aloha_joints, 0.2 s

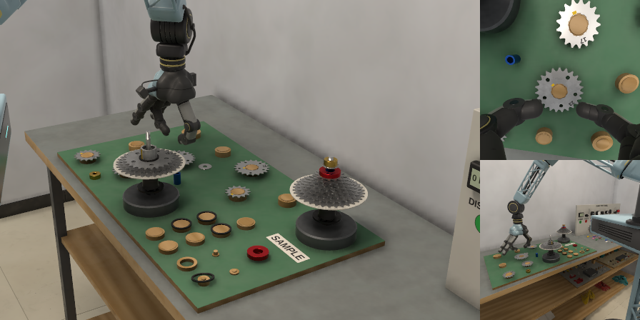R joints -39 54 17 93 -21 37 -51, 514 559 85, -2 1 -100, -46 89 1, 46, tips 0 -36 158, 30 124 157, 0 33 160, -30 125 157. Torso joints 602. Camera 300 -976 740, 22 88 -42, 97 -24 1
[-0.680, 0.934, 0.291, 1.619, -0.365, 0.645, -0.898, 0.30, 0.000, -0.036, 0.158, 0.030, 0.124, 0.157, 0.000, 0.033, 0.160, -0.030, 0.125, 0.157, 0.602]

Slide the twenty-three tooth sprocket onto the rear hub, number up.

[-0.679, 0.932, 0.292, 1.622, -0.366, 0.641, -0.899, 0.32, 0.000, -0.039, 0.162, 0.030, 0.122, 0.159, 0.000, 0.036, 0.163, -0.030, 0.123, 0.159, 0.602]
